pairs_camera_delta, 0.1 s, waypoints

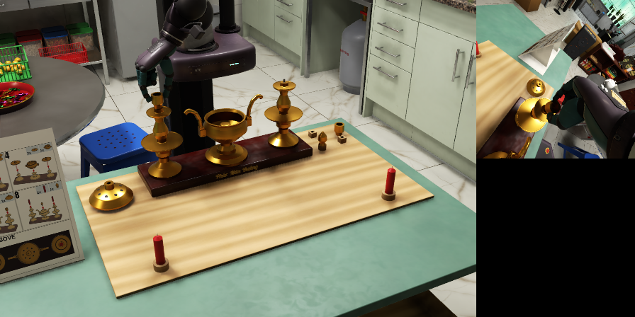R -203 -158 1375, 3 86 50, -90 24 -37, 18, tips 14 23 124, 15 67 126, 7 45 70, -10 42 62, -22 41 56. Base. Camera 809, -3 -86 -50

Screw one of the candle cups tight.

position x=+0 y=-1 z=-1 rotation rx=+0.0 ry=-0.2 rz=-0.3 grip=-3 thumb thumb_x=-15 thumb_y=+4 thumb_z=+0 index index_x=+14 index_y=-3 index_z=+0 middle middle_x=+0 middle_y=+0 middle_z=+0 ring ring_x=+0 ring_y=+0 ring_z=+0 little little_x=+0 little_y=+0 little_z=+0 | base forward=+0 left=+0 turn_left=+0.0
